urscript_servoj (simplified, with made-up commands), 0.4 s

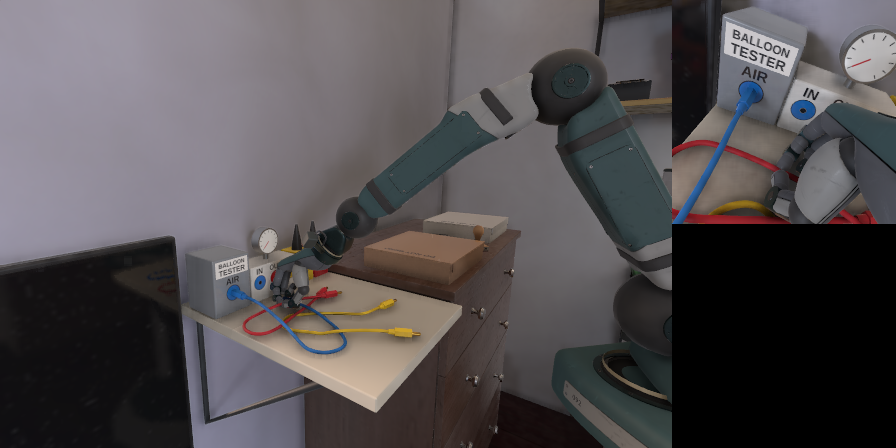R joints 32 21 109 7 34, 581 -286 8, 32 20 -93, 53 -85 0, 0, tips 18 36 107, 19 52 109, 7 44 73. Torso joints 539. Base. Camera 586 353 298, -17 -97 -19, -98 17 0
servoj([0.5555, 0.3655, 1.9077, 0.1303, 0.5890])
rq_move(255)
set_thumb([0.018, 0.036, 0.107])
set_index([0.019, 0.052, 0.109])
set_middle([0.007, 0.044, 0.073])
set_torso([0.539])
set_base([0.000, 0.000, 0.0000])

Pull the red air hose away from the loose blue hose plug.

rq_move(253)
set_thumb([0.020, 0.055, 0.095])
set_index([0.023, 0.035, 0.095])
set_middle([0.007, 0.044, 0.068])
set_base([0.000, 0.000, -0.0001])
